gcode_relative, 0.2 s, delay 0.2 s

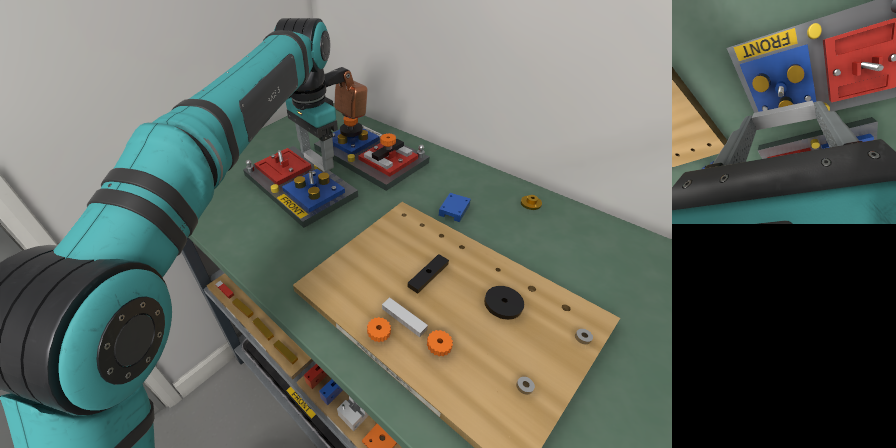R 704 495 105, 0 -1 -100, -2 100 -1, 75. Camera 359 -126 560, 38 63 -68, 81 -58 -8

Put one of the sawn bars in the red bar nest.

G91 G1 X1.9 Y39.8 Z-16.1 A-0.5 B0.2 C0.5 S65.0
